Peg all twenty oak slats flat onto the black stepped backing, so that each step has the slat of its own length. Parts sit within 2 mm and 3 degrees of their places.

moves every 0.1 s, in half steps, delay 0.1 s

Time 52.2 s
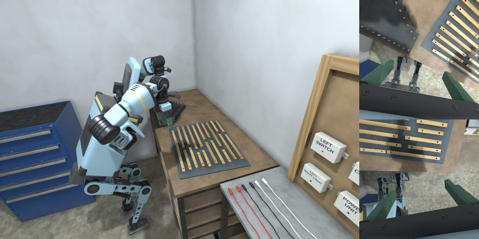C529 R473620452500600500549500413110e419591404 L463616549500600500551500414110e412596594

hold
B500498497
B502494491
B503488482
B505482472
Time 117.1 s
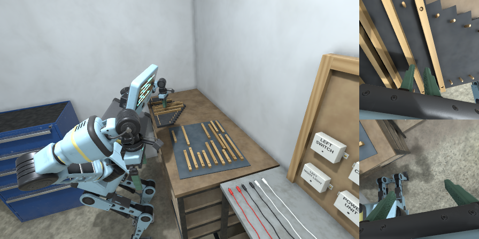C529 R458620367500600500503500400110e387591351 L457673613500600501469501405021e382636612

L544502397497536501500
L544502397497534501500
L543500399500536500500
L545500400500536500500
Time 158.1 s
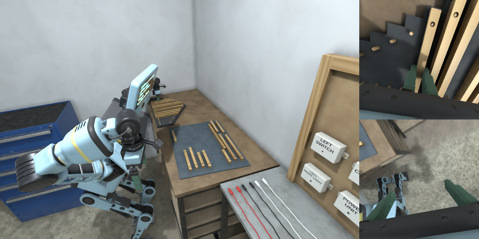C529 R458620367500600500503500400110e387591350 L434684668500600500526500404014e382638613

L500502500500500500507
hold
hold
L500486500
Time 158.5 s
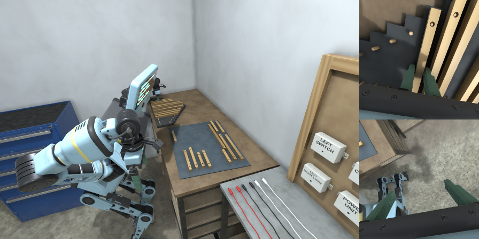C529 R458620367500600500503500400110e387591350 L434684668500600500526500404020e382638613

L500458500
L504444488500502500500
L511456466500508500500
L519474440500514500500
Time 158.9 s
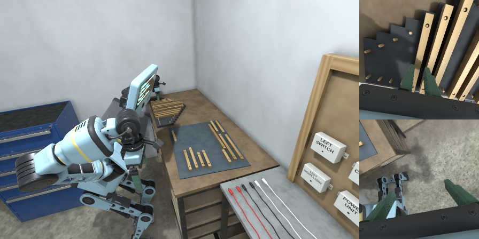C529 R458620367500600500503500400110e387591350 L435676666500600500525500403021e382637613

L527490414500520500500
L533498399500524500500e469486486
L535500393500524500500e475484487
L536500391500524500500e486492493
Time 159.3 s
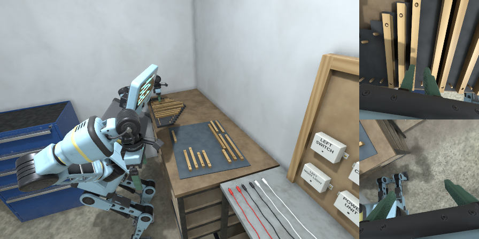C529 R458620367500600500503500400110e387591350 L441673648500600501510501401021e376635610

L538500392498524499500e492500497
L537500394498524499500e503504502
L537500394498524499500e513506506
L539502394497524501500e526508511
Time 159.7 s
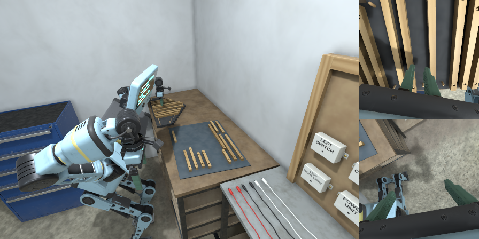C529 R458620367500600500503500400110e387591350 L450673625501600501492501400021e375634610

L541502395497526501500e540512516
L543502396499526502500e552516519
L546500398500524500500e568520521
L549500398498524499500e583530521
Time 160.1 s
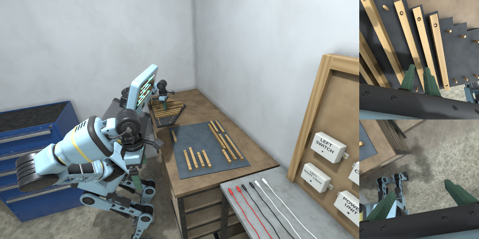C529 R458620367500600500503500400110e387591350 L459673602500600501474501403021e383636613

L550500399498524499500
L551500402500524500500
L551500402500524500500
L549500400499524502500
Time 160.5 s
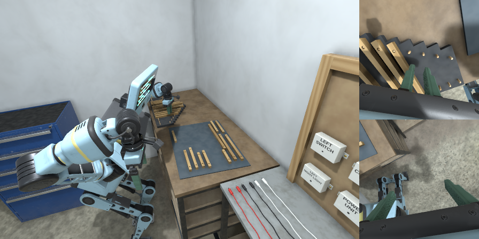C529 R458620367500600500503500400110e387591350 L470673581501600501457501410021e404643617

L548500399499524502500e627534481
L543500399498524499500e618520470
L537500394498524499500e608500463
L531500392500524500500e599482459
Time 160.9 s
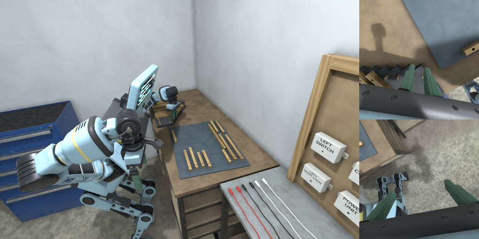C529 R458620367500600500503500400110e387591350 L481673555500600500439500420021e437650610

L526500392500524500500e595470451
L523500392500524500500e587462448
L522500391500524500500e580448441
L520498390498524499500e573442436
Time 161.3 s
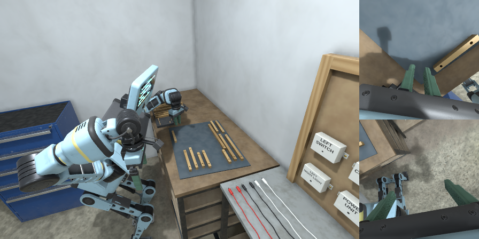C529 R458620367500600500503500400110e387592351 L486674535500600501428501431021e453645602

L520500390498524499500e573458426
L522502391497524501500e575480416
L526500392497524501500e570488410
L531500392500524500500e563492405
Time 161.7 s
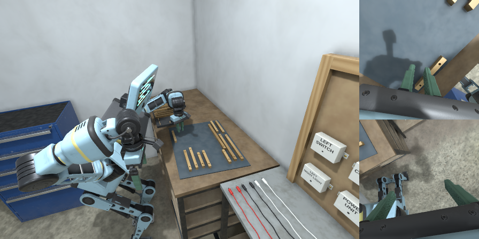C529 R458620367500600500503500400110e387591350 L491674511500600501416500445021e469636586

L531500392500526500500e557492401
L531500392498526499500
L534500395498524499500
L537500394498524499500
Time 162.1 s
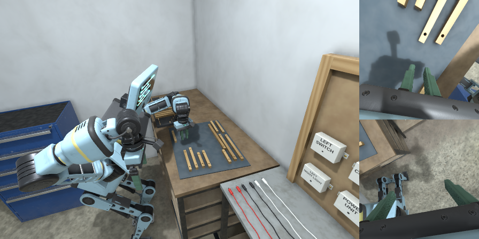C529 R458620367500600500503500400110e387591350 L498673488500600501408501462021e482634564

L537502394498524499500
L533508403500522500500e514496405
L528518420500518500500
L521528444498512499500
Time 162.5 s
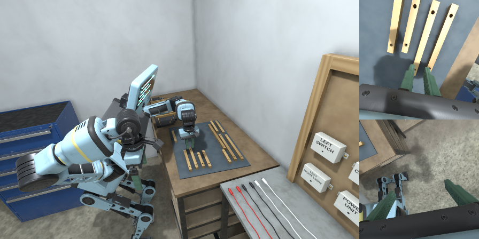C529 R458620367500600500503500400110e387591350 L505675466500600501402500478021e487633541

L512538469498508499500
L506532487
hold
hold
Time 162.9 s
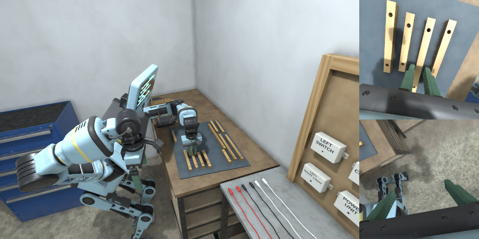C529 R458620367500600500503500400110e387591350 L507681460500600501401500483021e488637533

hold
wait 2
L501500503
hold
hold
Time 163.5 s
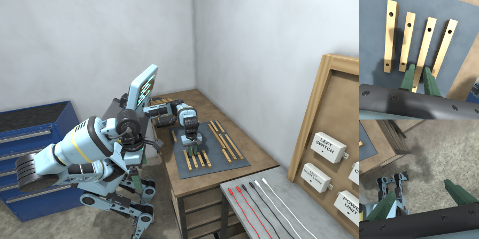C529 R458620367500600500503500400110e387591350 L507681460501600501401501483021e488637534

hold
L501504496499500502500
L500510493
L501516496
L500520500
